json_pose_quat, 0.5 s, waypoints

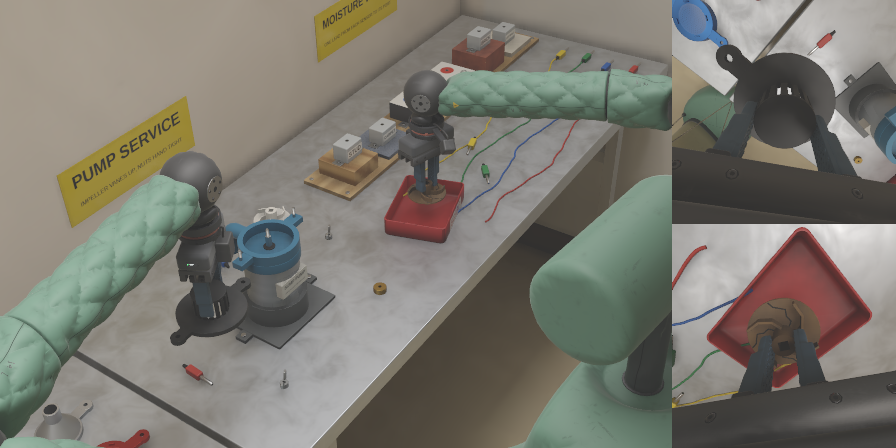R 869 -405 86, 0 0 -100, -1 100 0, 22. L 682 198 256, 0 1 -100, 73 -69 0, 55. Camera -331 654 1199, 66 -45 -60, -60 -79 -6
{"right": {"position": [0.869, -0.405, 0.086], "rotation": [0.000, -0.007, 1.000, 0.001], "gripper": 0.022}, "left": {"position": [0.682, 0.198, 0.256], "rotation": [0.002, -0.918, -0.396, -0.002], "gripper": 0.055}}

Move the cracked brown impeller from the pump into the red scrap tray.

{"right": {"position": [0.868, -0.405, 0.037], "gripper": 0.000}, "left": {"position": [0.682, 0.198, 0.257], "gripper": 0.045}}
